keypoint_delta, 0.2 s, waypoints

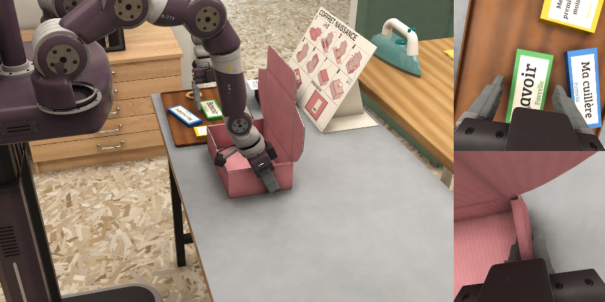R 101 808 1169, 39 92 9, 24 -1 -97, 13. L -64 799 1624, 10 94 -33, -96 1 -28, 79. Base. Camera 1632, -1 52 86, 100 2 0

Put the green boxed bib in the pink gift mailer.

R500500500503500490498500509 L500506499500500500500500500
